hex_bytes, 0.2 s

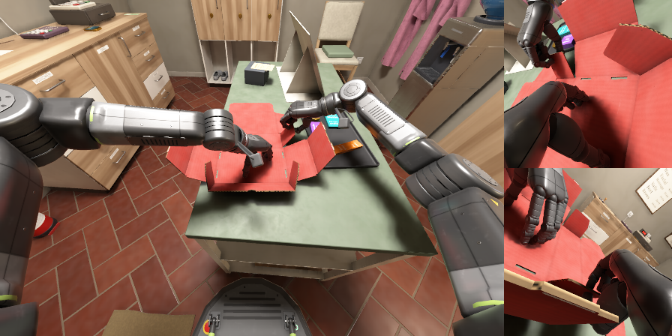R 131 401 496, -33 93 15, -92 -35 17, 0, tips 17 35 105, 20 51 103, 7 45 71, -10 40 62, -21 40 56. L 17 425 348, 1 100 2, -74 2 -67, 91, tips 15 6 125, 21 -100 126, 4 -100 125, -12 -101 121, -28 -100 105. Base. Head 0 41. Camera 441, 0 78 62, 100 0 0

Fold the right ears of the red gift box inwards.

800800800800800800FFF8068127FB8027F28028008097F48018007EC8017F87EE8008008008008008000FD800800800800800800800800800800800800800800800800800800800800
